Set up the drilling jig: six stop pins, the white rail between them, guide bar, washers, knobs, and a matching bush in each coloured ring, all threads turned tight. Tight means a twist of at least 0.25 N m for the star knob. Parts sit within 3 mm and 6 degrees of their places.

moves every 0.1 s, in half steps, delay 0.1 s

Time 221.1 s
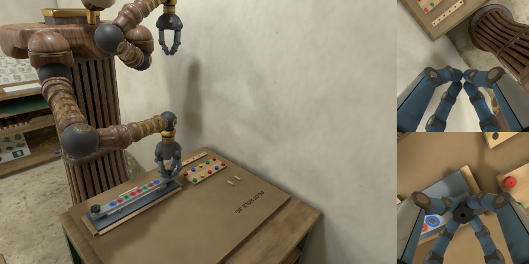C528 R474694504500600500586500450030t500474677i526497678m504524677r476504677e414604422 L467564586500600501444500417010t500514679i514500678m500485679r486500678e417541509

hold
R501496504499532498500t501531480i454511465r544489467e498508501
R501496504499558498500
R502494503500542500500t501530480i454513464m488457467r544487466
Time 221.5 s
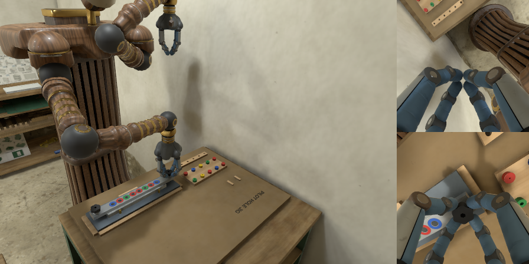C528 R474694504500600500578500438029t500475677i525496678m505524677r477506677e414605422 L467564586500600501444500417010t500514679i514500678m500485679r486500678e417541509

R502494503t501530480i455516465m485457467r544483466
hold
Rt501530480i455519465m483457467r543480466
Rt501524486i462513473m489463474r537486474
R502494503500504500500t500508496i487504494m496487494r513496494
R502494503500500500500t500499500i501500500m500501500r499500500
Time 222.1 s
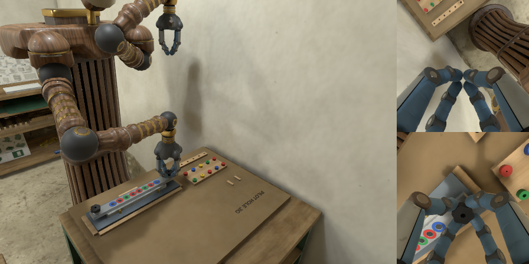C528 R474694504500600500572500430029t500475677i525494677m507524677r477508677e414607422 L467564586500600501444500417010t500514679i514500678m500485679r486500678e417541509

R504496505499494498500t500499500e504490499
R504494505499488498500t500499500i501501500m499502500r499499500
R501482504500490500500t500499499i502501499m499502499r499499499
R501470504t500495499i506502500m499507500r494498499
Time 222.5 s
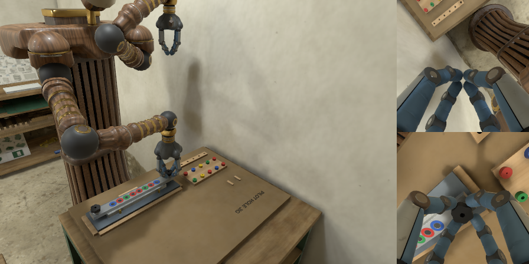C528 R474693504500600500576500435035t500471678i527494678m507526678r473508679e414605422 L467564586500600501444500417010t500514679i514500678m500485679r486500678e417541509

R505464506t500493500i507504501m496507501r492495500
R512466513500502500500i506504501m495506501r492494500
R535476534500504500500t500498501i503504501m495504501r496495501e542488527
R555490552498504501500e562498544
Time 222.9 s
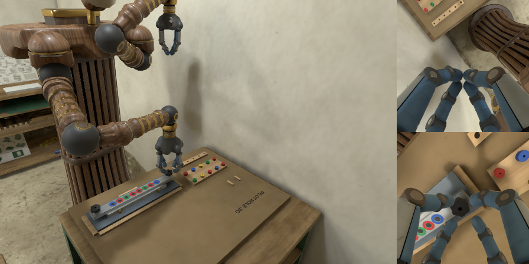C528 R477686506500600500576500435048t500465678i534498678m503533678r466502678e419601424 L467564586500600501444500417010t500514679i514500678m500485679r486500678e417541509

R566500560498506501500t500501501e568510556
R570508565500506500500e566510560
R569510564500504497500r500499500e563508563
R566514560500504497500e556514563
